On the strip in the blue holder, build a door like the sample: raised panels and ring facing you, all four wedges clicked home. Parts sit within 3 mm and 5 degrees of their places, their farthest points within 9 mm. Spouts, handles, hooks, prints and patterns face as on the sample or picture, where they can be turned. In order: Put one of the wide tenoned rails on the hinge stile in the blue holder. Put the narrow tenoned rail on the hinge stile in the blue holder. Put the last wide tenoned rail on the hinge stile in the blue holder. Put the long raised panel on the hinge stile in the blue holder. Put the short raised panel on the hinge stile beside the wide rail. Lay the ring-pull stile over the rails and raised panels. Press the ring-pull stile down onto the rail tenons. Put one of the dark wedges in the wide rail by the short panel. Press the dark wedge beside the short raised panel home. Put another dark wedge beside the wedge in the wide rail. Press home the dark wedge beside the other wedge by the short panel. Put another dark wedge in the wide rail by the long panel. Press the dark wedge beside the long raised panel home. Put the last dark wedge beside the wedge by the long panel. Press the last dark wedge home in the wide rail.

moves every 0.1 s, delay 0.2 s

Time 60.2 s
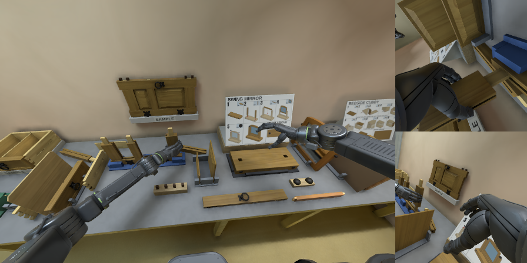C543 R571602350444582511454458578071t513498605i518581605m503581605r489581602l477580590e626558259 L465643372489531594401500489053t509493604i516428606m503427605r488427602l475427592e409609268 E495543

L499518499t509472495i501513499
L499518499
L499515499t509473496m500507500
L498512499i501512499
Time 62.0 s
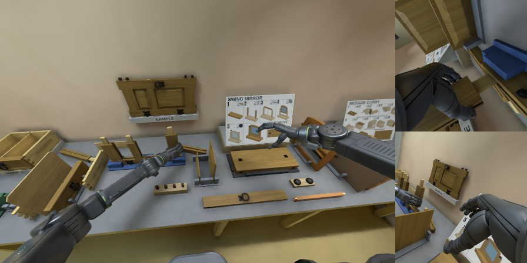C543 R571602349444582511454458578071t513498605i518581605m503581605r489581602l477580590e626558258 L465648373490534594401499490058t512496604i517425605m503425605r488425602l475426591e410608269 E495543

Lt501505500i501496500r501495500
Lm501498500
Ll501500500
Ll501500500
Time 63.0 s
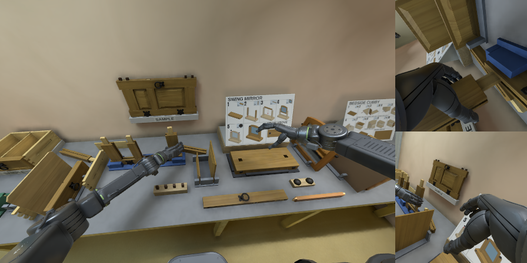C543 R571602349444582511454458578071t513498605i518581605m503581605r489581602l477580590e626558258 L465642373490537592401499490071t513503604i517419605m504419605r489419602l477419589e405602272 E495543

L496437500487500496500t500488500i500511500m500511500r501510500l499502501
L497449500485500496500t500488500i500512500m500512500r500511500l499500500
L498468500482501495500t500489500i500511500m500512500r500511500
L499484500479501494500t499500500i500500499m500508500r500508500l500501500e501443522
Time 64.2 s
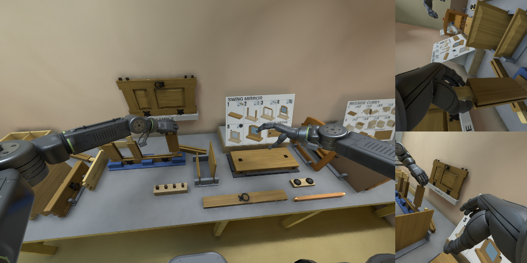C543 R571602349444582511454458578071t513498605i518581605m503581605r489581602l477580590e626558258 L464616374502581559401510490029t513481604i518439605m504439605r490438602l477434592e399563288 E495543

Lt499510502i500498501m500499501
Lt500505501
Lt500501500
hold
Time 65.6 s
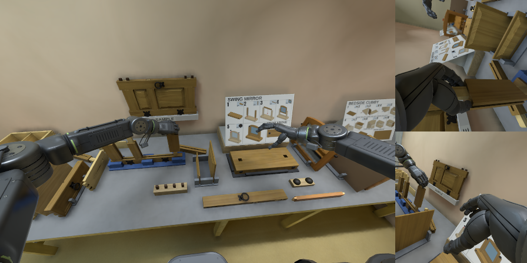C543 R571602350444582511454458578071t513498605i518581605m503581605r489581602l477580590e626558260 L465618374502581559401510490030t510481604i515437605m503438606r490439602l477437592e399565290 E495543

L497520500498501502500t505503501m500502499
L497520500t506504501i504505500
L497522499i505506500m500503499
L497523500t507504501i505507500
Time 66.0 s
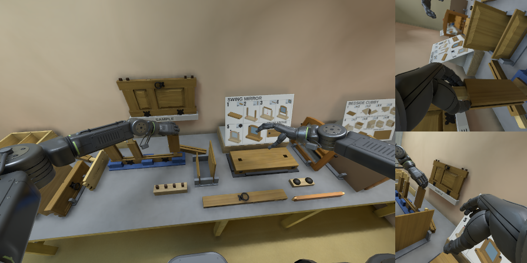C543 R571602350444582511454458578071t513498605i518581605m503581605r489581602l477580590e626558260 L465620375502581559401510490030t509480604i514436605m503438606r490439602l477437592e400567290 E495543

L497523500t507504501i505507500
L497523500t507504501i505507500
L497522500t507504501i504507500
L497522500i504507500
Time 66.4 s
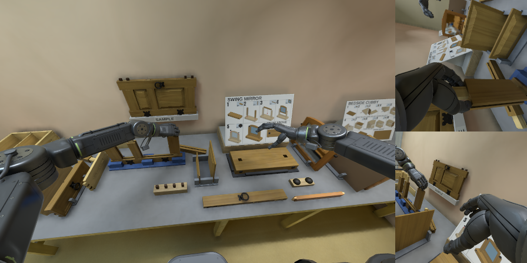C543 R571602350444582511454458578071t513498605i518581605m503581605r489581602l477580590e626558260 L465623374502581559401510490030t511482604i516438605m503439605r490439602l477437592e400569290 E495543

L497521500i504506500m500499500
L497521500t505501500
L497520500
L497521499t504499500e505505502
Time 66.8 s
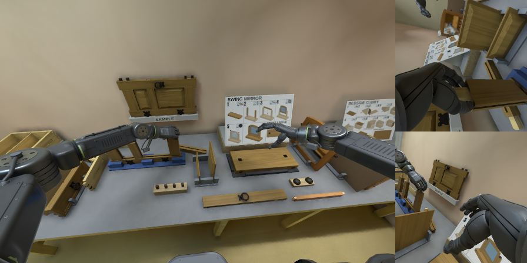C543 R571602350444582511454458578071t513498605i518581605m503581605r489581602l477580590e626558260 L465626374502581559401510490032t514485605i518441605m503440605r490439602l477437592e401571290 E495543

L497520500t503498500i503503500e505505502
L497520500
L497520500t503497500
Lt503496500i503502501
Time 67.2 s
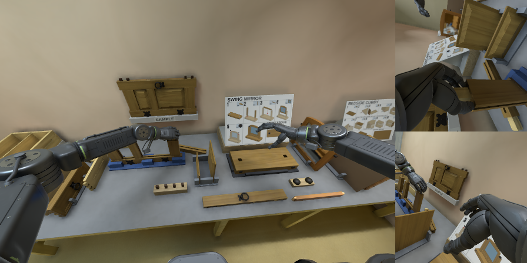C543 R571602350444582512454457578071t513498605i518581605m503581605r489581602l477580590e626558260 L465627375503581559401511490032t514485605i518441605m503439605r490439602l477437592e401571291 E495543

hold
Lt503496500i503502501
Lt503495500i503502501
L498516501498500503500t503495499
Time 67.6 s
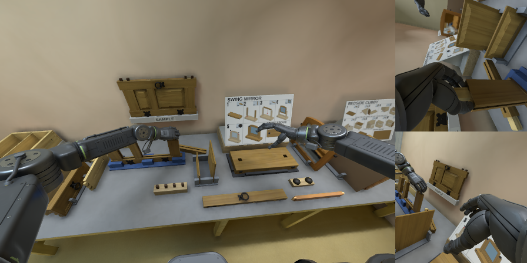C543 R571602350444582512454457578071t513498605i518581605m503581605r489581602l477580590e626558261 L465627375503580559401511490031t513484605i517441605m503439605r490439602l477437592e401571291 E495543

L498510501498499503500i504501500
L499500501498498503500
L499487500i504501501
L500471499
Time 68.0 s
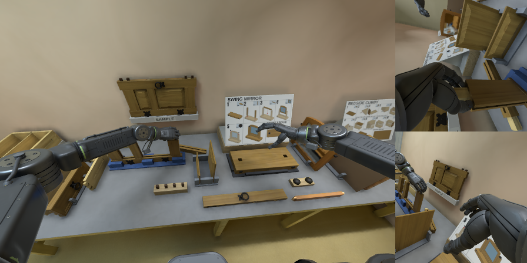C543 R571602350444582511454458578071t513498605i518581605m503581605r489581602l477580590e626558260 L465627374502581559401510490028t514481604i517440605m503439605r490439602l477437592e401570291 E495543

L500454497t500499500i501500500
L506457486502500501500t498502500i498499499e491467497
L515478471505500502500t497503500i497498499e492470496
L526501457507500502500e490496492
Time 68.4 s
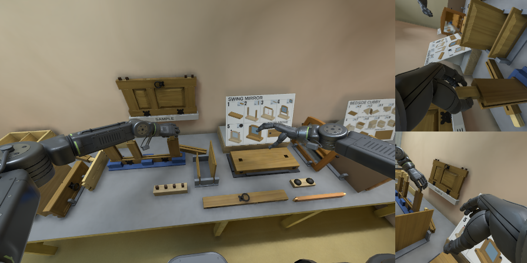C543 R571602349444582511454458578071t513498605i518581605m503581605r489581602l477580590e627558257 L465617373500581558401508488026t516479604i521441606m503439605r490439602l477437592e399561288 E495543

L532514448508501501500e489528487
L535518445509501501500
L534517445511500501500
L534517445512499502500
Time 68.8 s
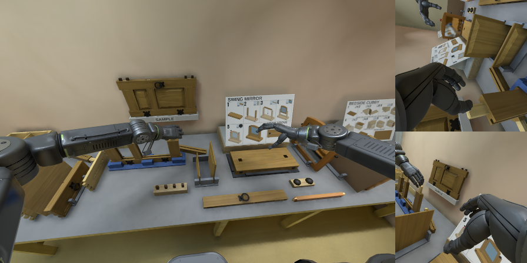C543 R571602349444582511454458578071t513498605i518581605m503581605r489581602l477580590e626558258 L473616362498578563401506489030t513482604i518439605m503439605r490439602l477437592e396561287 E495543

L534517445512499502500
L536518447512500502500
L538521450513500502500
L542524454514500502500
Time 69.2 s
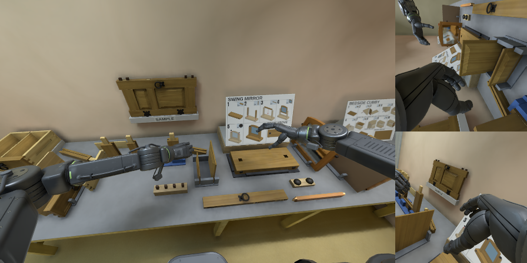C543 R571602349444582511454458578071t513498605i518581605m503581605r489581602l477580590e627558258 L485622343496569572401505490030t513482604i518439605m503439605r490439602l477437592e396580281 E495543

L546527459515500503500e539552490
L549528464516500504500e546550490
L552530469517500504500e551547488
L550532476517500504500e552542486
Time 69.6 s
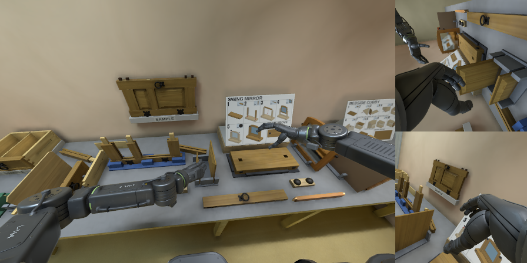C543 R571602349444582511454458578071t513498605i518581605m503581605r489581602l477580590e626558258 L501631327494556583401503490030t513482604i518439605m503439605r490439602l477437592e409603276 E495543

L544532490516500503500e548532488
L533530506513500502500
L518525523
L505519530503501501500
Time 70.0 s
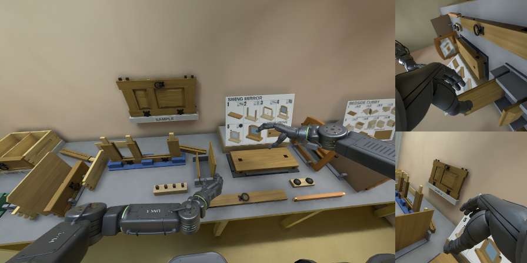C543 R571602349444582511454458578071t513498605i518581605m503581605r489581602l477580590e626558258 L516640320491540591401501490030t513482604i518439605m503439605r490439602l477437592e422613273 E495543

L499510523
L497504512
hold
hold
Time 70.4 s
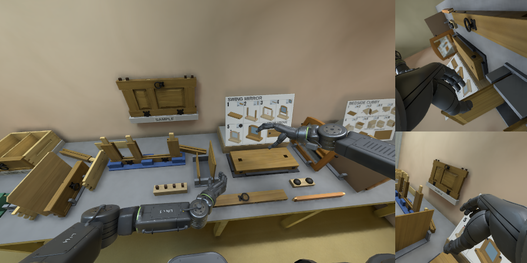C543 R571603349444582511454458578071t513498605i518581605m503581605r489581602l477580590e626558258 L520648328491534593400500490030t513482604i518439605m503439605r490439602l477437592e429615273 E495543

hold
L499504510
L498508520500499500500
L497510527
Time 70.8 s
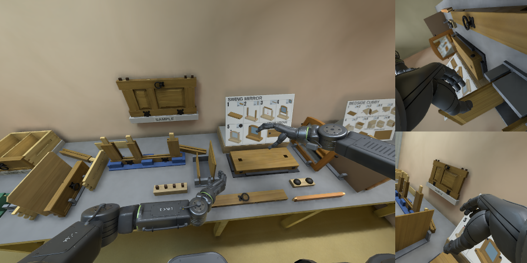C543 R571602349444582511454458578071t513498605i518581605m503581605r489581602l477580590e626558258 L520648329491534593400500491030t513482604i518439605m503439605r490439602l477437592e429615274 E495543

L497510528t500498500i500502500m500502500r500503500l500502500e508495509
L497509526t500496500i500504500m500504500r500505500l500504500e508495510
L497508524m500504500r500506500l500504500e508495509
L497506519i500504500m500504500r500506500l500504500
